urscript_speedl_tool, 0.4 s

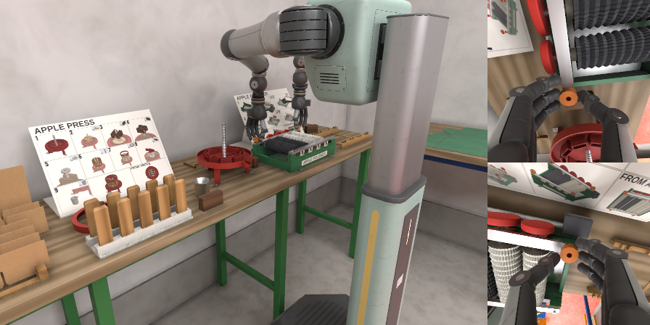R 275 385 1615, 0 100 0, 48 0 88, 27, tips 0 -23 145, 23 20 147, 0 22 147, -23 21 146. L 58 387 1403, -1 100 0, 55 0 -84, 26, tips 0 23 145, 23 -20 147, 0 -21 147, -23 -20 147. Base. Camera 499, 0 34 94, 100 1 0

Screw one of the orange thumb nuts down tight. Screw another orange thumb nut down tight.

speedl(in_tool([0.000, 0.001, 0.000, 0.00, 0.00, 0.08]), a=5) # right
rq_move(238) # right
set_thumb([0.000, 0.040, -0.017]) # right
set_index([0.000, -0.020, -0.008]) # right
set_middle([0.000, -0.020, -0.009]) # right
set_ring([0.000, -0.018, -0.007]) # right
speedl(in_tool([0.001, 0.002, -0.001, 0.00, 0.00, 0.08]), a=5) # left
rq_move(239) # left
set_thumb([0.000, -0.039, -0.017]) # left
set_index([0.000, 0.018, -0.008]) # left
set_middle([0.000, 0.018, -0.009]) # left
set_ring([0.000, 0.018, -0.008]) # left
set_base([0.000, 0.000, 0.000])
